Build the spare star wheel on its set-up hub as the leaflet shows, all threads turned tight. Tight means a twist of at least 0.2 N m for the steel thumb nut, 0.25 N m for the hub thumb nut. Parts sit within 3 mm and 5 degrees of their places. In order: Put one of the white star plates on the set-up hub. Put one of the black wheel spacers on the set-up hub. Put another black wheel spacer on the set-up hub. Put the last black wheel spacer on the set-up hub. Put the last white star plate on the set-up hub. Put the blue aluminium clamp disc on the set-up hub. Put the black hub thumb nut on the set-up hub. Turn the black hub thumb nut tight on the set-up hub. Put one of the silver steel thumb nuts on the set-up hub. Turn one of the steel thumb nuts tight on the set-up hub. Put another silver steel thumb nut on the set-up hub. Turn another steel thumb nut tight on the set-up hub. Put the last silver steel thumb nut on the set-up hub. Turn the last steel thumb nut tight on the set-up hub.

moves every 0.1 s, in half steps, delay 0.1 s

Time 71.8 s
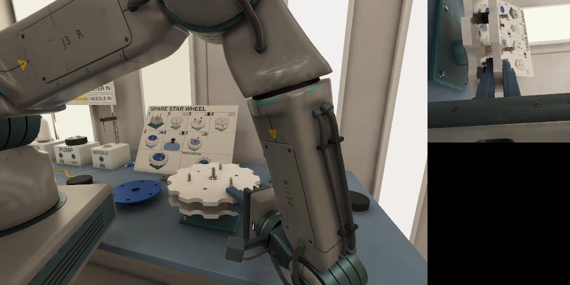C512 R509552359454497589501400497020e502473307

hold
hold
R502500496497500500500
R511502476
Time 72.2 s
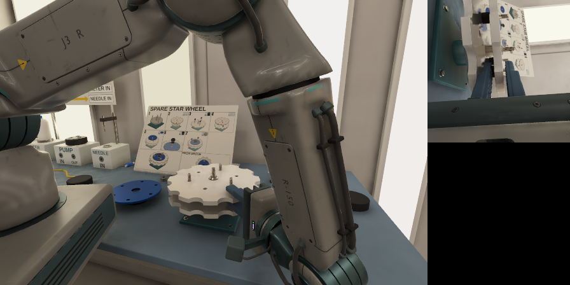C512 R509552359454497589501400498018e502473307

R521500455497502500500
R527498443
R526486446500500500540
R526454452500500500540e483480465
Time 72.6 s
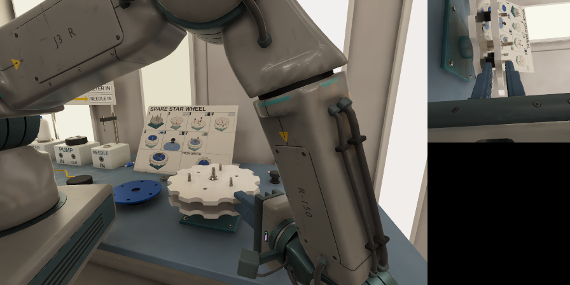C512 R513552350455499589501400499019e502474304

R522420460500500500540e467452458
R511400476e455434456
R504394492e454426477
R501390502e454426483
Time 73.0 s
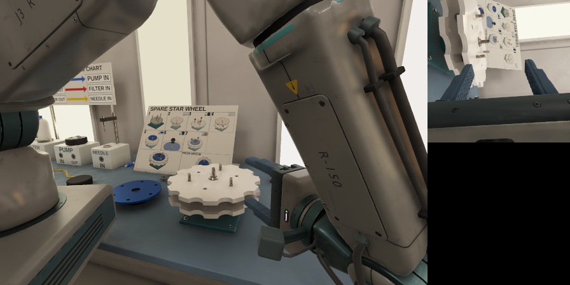C512 R517532343454499589500400499072e493461295

R501390502e450432486
R500390500e447438481
R501402502e453448486
R501440502
